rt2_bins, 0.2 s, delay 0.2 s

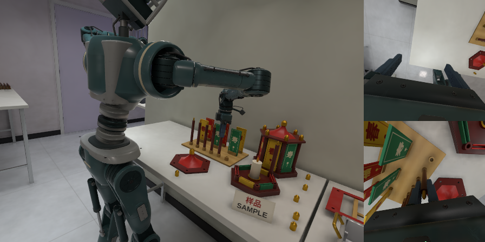R 484 -211 141, 0 0 -100, -70 -71 -1, 15. L 378 388 380, 1 -1 -100, 0 -100 1, 110. Base. Camera -366 -702 463, 71 65 -27, 70 -71 9

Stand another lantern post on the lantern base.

0 124 110 152 128 128 128 255 128 128 128 128 128 128 0 128 128 128
